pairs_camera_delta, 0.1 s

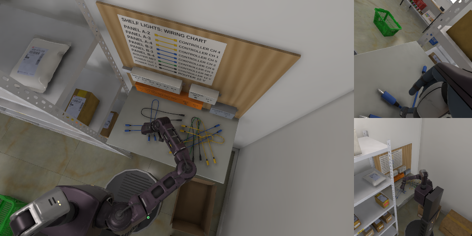R -170 94 1111, -1 33 94, -100 -3 0, 12, tips 12 22 104, 13 57 105, 5 37 62, -8 34 55, -18 33 50. Base. Camera 1977, 1 -33 -94

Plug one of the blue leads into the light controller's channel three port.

position x=+0 y=+5 z=+2 grip=+1 thumb thumb_x=+0 thumb_y=+0 thumb_z=+0 index index_x=+0 index_y=+0 index_z=+0 middle middle_x=+0 middle_y=+0 middle_z=+0 ring ring_x=+0 ring_y=+0 ring_z=+0 little little_x=+0 little_y=+0 little_z=-1 | base forward=+0 left=+0 turn_left=+0.0
